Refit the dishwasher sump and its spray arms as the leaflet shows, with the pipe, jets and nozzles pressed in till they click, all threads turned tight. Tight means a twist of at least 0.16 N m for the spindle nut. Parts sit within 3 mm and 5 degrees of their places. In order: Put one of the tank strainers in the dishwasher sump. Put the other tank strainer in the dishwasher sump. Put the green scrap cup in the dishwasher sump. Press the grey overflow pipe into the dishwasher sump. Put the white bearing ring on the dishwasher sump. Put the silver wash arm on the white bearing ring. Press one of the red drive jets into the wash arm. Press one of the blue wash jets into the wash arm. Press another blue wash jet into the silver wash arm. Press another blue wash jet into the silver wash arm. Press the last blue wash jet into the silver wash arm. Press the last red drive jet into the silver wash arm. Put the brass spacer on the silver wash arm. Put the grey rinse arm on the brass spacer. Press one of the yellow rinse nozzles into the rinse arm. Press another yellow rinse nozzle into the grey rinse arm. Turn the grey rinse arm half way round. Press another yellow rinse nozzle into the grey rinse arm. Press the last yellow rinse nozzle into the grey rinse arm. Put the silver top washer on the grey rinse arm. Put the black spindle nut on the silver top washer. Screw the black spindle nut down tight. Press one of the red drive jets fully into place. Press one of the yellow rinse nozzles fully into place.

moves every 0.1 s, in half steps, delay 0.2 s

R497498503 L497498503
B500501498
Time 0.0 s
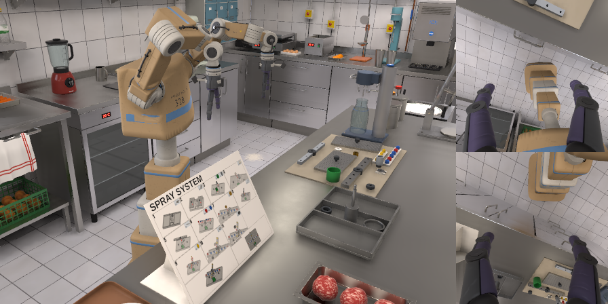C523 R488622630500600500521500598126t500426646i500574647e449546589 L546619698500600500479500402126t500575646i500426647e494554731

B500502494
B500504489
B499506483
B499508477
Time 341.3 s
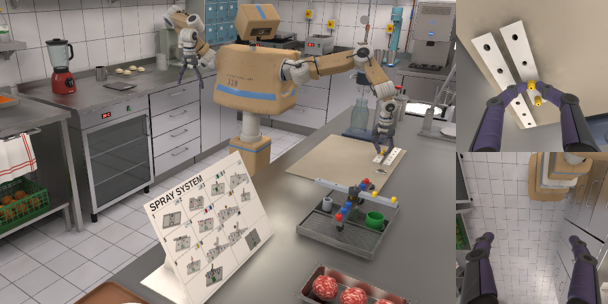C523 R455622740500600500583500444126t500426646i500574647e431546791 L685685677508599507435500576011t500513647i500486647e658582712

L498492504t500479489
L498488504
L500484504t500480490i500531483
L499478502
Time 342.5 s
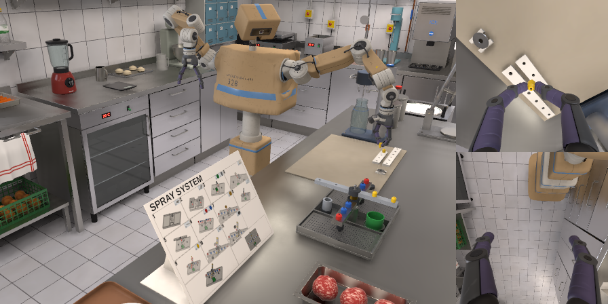C523 R455622740500600500583500444126t500426646i500574647e432546791 L675668664503600507469495595008t500512645i500487646e654574707

L441448420498570514500
L441450420498570514500
L444454428496564514500
L451460438494556513500
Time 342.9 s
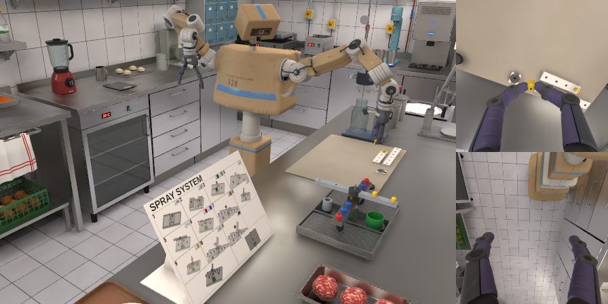C523 R455621740500600500583500444126t500426646i500574647e431546792 L663657646496600507521494598008t500512645i500487646e645570693

L464466452495542511500
L478478471497526507500
L489488489497514503500
hold
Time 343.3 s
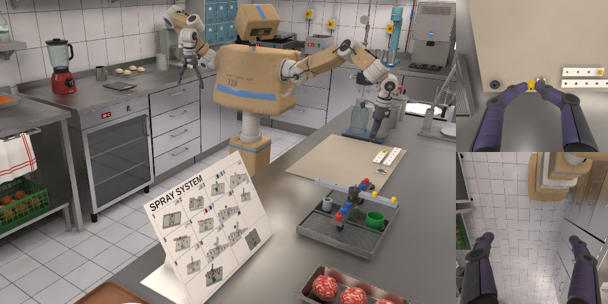C523 R455622740500600500583500444126t500426646i500574647e431546792 L653650634491599508555498584008t500512645i500487646e633568681

hold
L500496504
hold
B502500500
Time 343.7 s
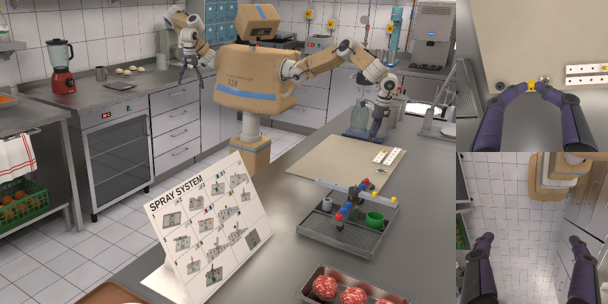C523 R455621740500600500583500444126t500426646i500574647e431546792 L652649632490599507558500581008t500512645i500487646e632568680

B507500500
B512500500
B518500500
B523500500
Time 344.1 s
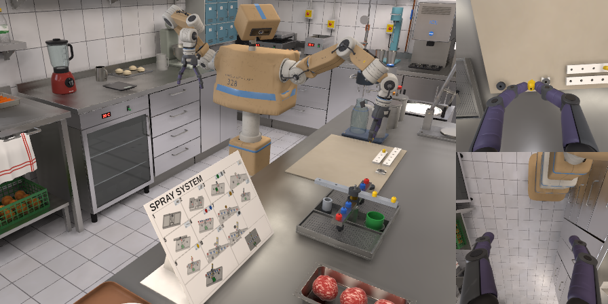C523 R454621739500600500583500444126t500426646i500574647e431546791 L652649631490599507558500581008t500512645i500487646e631568679

B527500500
B532500500
B537500500
B541500500
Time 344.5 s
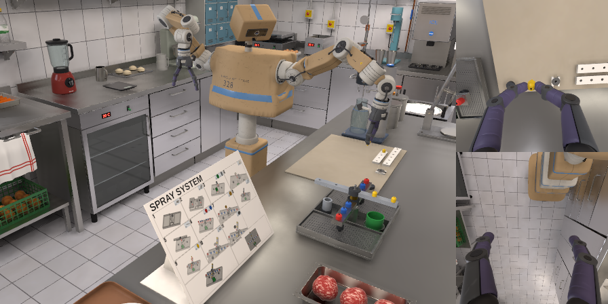C523 R448622730500600500583500444126t500426646i500574647e426546783 L646649622490599507558500581008t500512645i500487646e626568671

B544500500
B546500500
B548500499
B550500499
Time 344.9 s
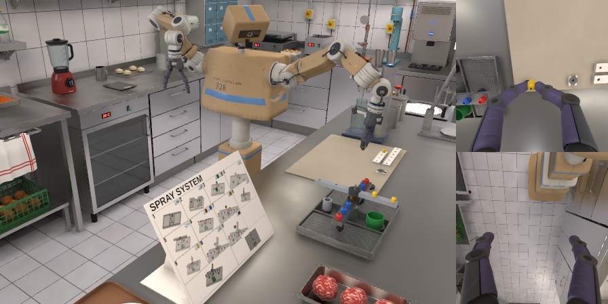C523 R439622716500600500583500444126t500426646i500574647e416546769 L636649608490599507558500581008t500512645i500487646e617568657

L498496504 B551500500
B550500500
B551500500
B550500500
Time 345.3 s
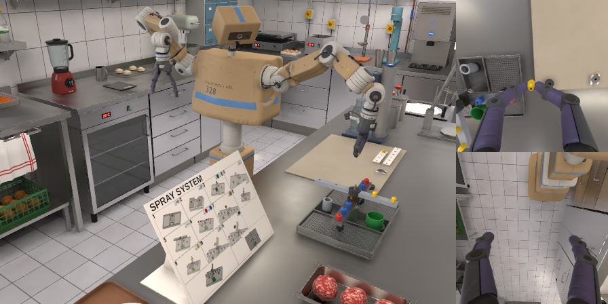C523 R427622698500600500583500444126t500426646i500574647e405546752 L624649591490599507558500581008t500512645i500487646e605568640

B548500499
B546500499
B545500500
B541500500
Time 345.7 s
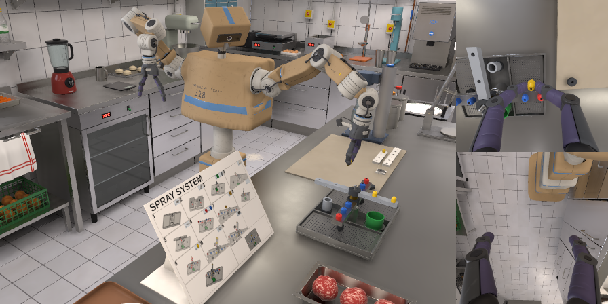C523 R415621682500600500582500443126t500426646i500574647e393546735 L612649573490599507558500581008t500512645i500487646e593568623

B537500500
B534500500
B529500500
B525500500
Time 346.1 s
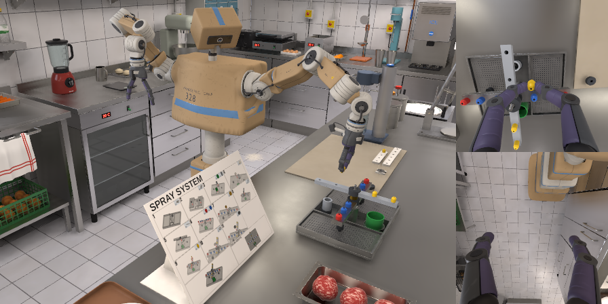C523 R405622668500600500583500444126t500426646i500574647e383546721 L602649559490599507558500581008t500512645i500487646e583568608

Lt500481491i500532482 B520500500
B514500500
B509500500
hold
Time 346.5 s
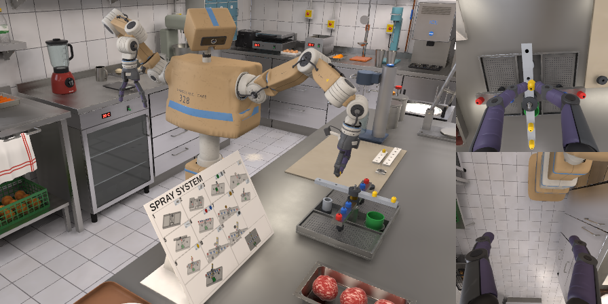C523 R400622659500600500582500443126t500426646i500574647e377546712 L597649551490599507558500581008t500512645i500487646e577567600

hold
hold
hold
hold
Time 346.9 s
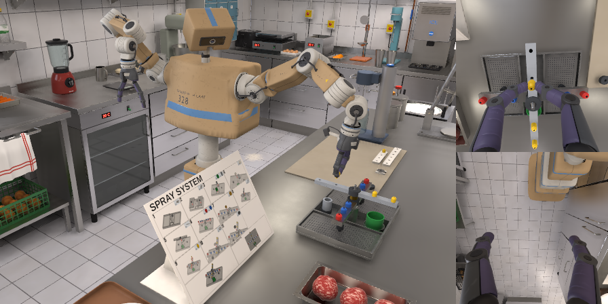C523 R399621659500600500583500443126t500426646i500574647e375546710 L596649550490599507558500581008t500512646i500487646e576567598

L498508504495498502500
L498518506491496505500
L499514506491498505500
hold
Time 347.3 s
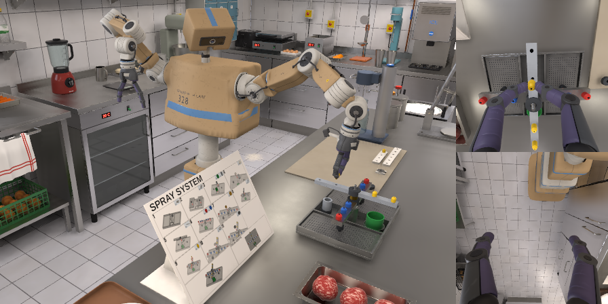C523 R399622658500600500582500443126t500426646i500574647e375546710 L596651550489599505558502582008t500512646i500487646e577568599

hold
hold
hold
hold
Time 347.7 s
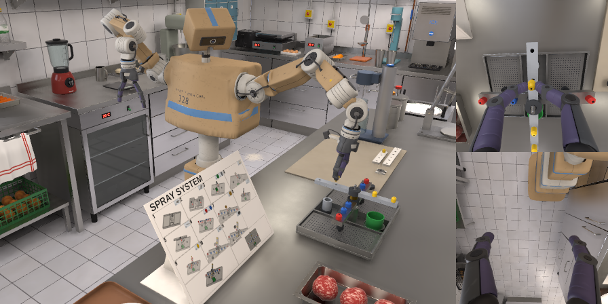C523 R399621658500600500582500443126t500426646i500574647e376546710 L596652550488599502557505582008t500512646i500487646e581569601

hold
L500504504504500502500t500476487i500537476
L500512504506502501500t500475486i500538475
L499514502t500474486
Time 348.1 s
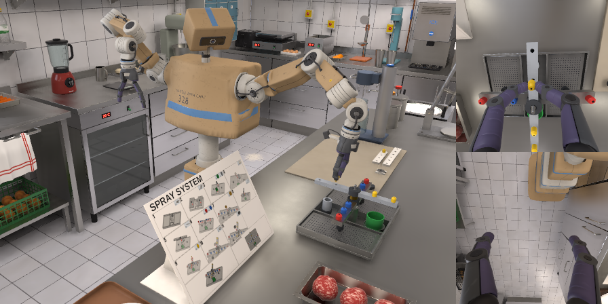C523 R399621658500600500583500443126t500426646i500574647e376546710 L596652550487599502557505582008t500512646i500487646e581569601

L498510504
L498508504
L498506506
L500504504
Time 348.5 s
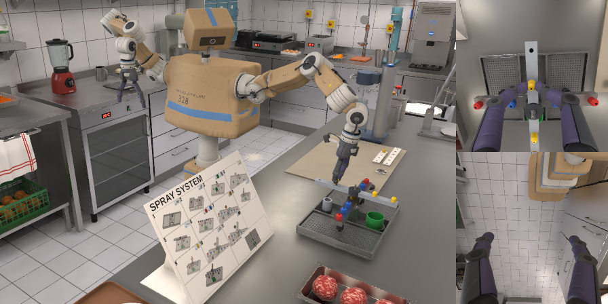C523 R399622658500600500583500443126t500426646i500574647e376546710 L596656550487599505558503581008t500512646i500487646e579571599

L501500503
L504498502
L504498502
L504498502
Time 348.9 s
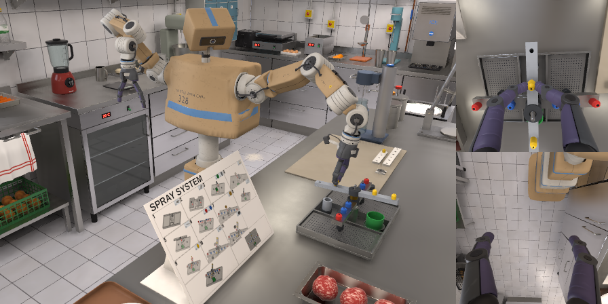C523 R399621658500600500582500443126t500426646i500574647e376546710 L596657550487599505558503581008t500512646i500487646e580572599

L502498501498500499500
L496498505492500488500
L492498509483500478500
L491496511479500472500
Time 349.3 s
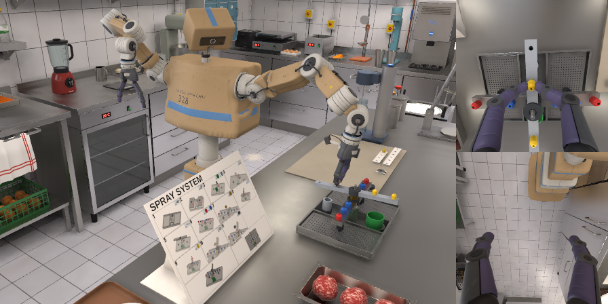C523 R399622658500600500583500443126t500426646i500574647e376546710 L597657550488599504558503582008t500512646i500487646e580572598

L491498511478500469500
L490498509480500470500
L490500509481500472500
L493500506487500484500
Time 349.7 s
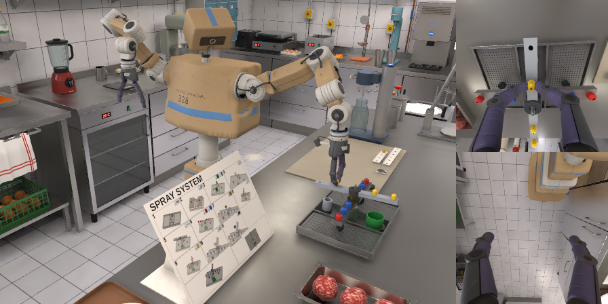C523 R399621659500600500582500443126t500426646i500574647e376546710 L596657551509599490559503581008t500512646i500487646e587568609

L498500504
L501500503
hold
L499500502500500500500
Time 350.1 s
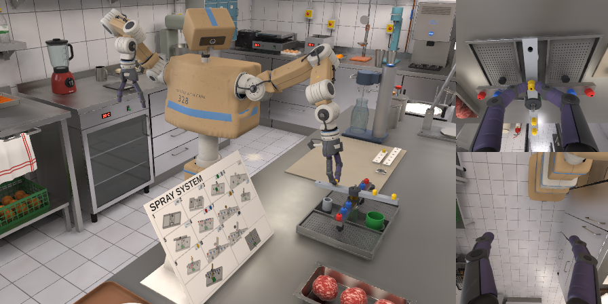C523 R399622658500600500582500443126t500426646i500574647e376546710 L595657551519597482559503581008t500512646i500487646e588567613

hold
hold
L501498503503500508500
L504498502507500514500
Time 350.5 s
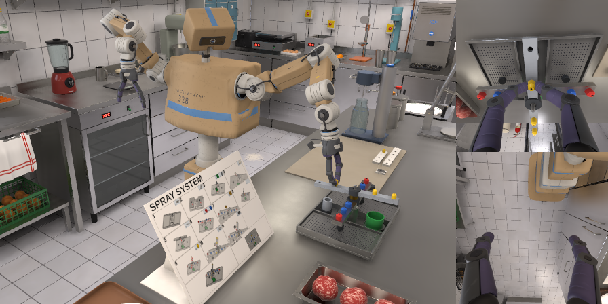C523 R399622658500600500583500444126t500426646i500574647e376546710 L595657551519597482559503581008t500512646i500487646e588567613

L504502502
L501508503
L500512504
L501514503
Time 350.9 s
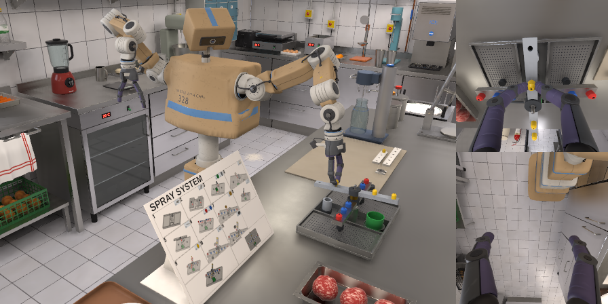C523 R399621658500600500582500443126t500426646i500574647e376546710 L595657551513598485558504581008t500512645i500487646e588567612

L501516503
L501516503
L501512503
hold
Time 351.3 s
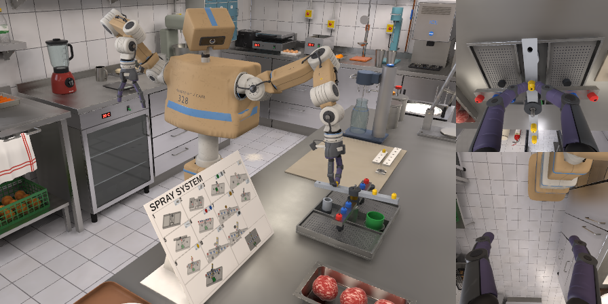C523 R399622659500600500583500443126t500426646i500574647e376546710 L595659551513598485558505581008t500512646i500488645e589569612

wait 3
L501502503
L501494503
L501490503511500505500
L500488500520500509500
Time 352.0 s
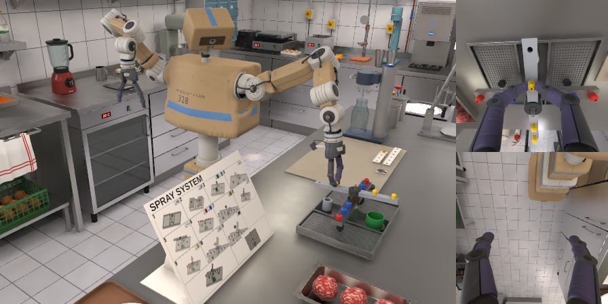C523 R399622658500600500582500443126t500426646i500574647e376546710 L595659551513598485558504581008t500512646i500488645e589569612

L497492501517500507500
hold
hold
hold
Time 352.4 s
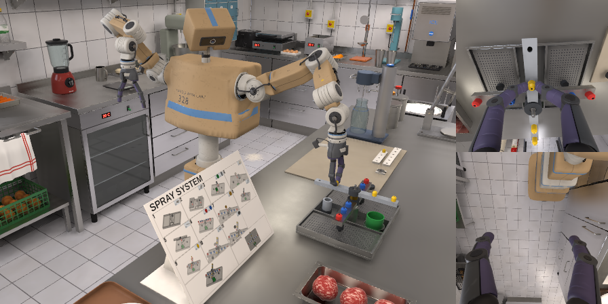C523 R399622658500600500583500444126t500426646i500574647e376546710 L595658550509599495558498581008t500512646i500488646e585569606

hold
hold
Lt500484493i500524488
Lt500497499i500505499
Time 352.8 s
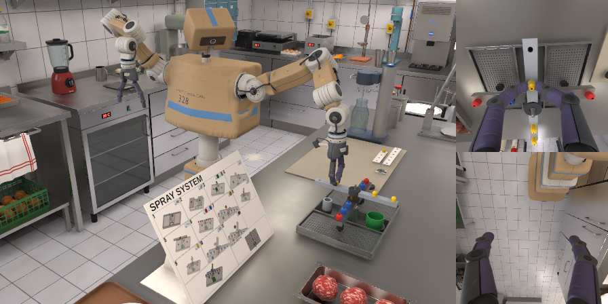C523 R399621658500600500583500443126t500426646i500574647e375546710 L595658551509599495558499581008t500512646i500488646e585569606

Lt500502500i500498500
Lt500503500i500497500
Lt500508499i500493499
Lt500508499i500492500
